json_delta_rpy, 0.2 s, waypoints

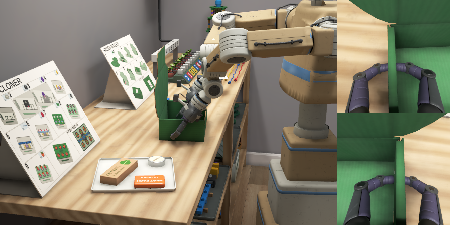R 503 -130 809, 56 -4 -83, -9 -100 -1, 6, tips 0 -6 128, 0 16 129. L 514 103 814, 60 -5 -80, -7 -100 1, 4, tips 0 9 129, 0 -11 130. Base. Camera 439 1738 1409, 5 -95 -29, -100 -5 0

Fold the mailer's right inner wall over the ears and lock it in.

{"right": {"position": {"x": 0.9, "y": -2.8, "z": -15.5}, "rotation": {"roll": 0.4, "pitch": -1.6, "yaw": 0.5}, "grip": 0.10, "thumb": {"thumb_x": 0.0, "thumb_y": -4.0, "thumb_z": 0.0}, "index": {"index_x": 0.0, "index_y": 3.3, "index_z": 0.2}}, "left": {"position": {"x": -1.4, "y": 0.7, "z": -8.8}, "rotation": {"roll": 0.0, "pitch": -0.5, "yaw": -0.3}, "grip": 0.00, "thumb": {"thumb_x": 0.0, "thumb_y": -15.6, "thumb_z": -10.0}, "index": {"index_x": 0.0, "index_y": 22.5, "index_z": -15.9}}, "base": {"forward": 0.4, "left": -0.7, "turn_left": 0.0}}
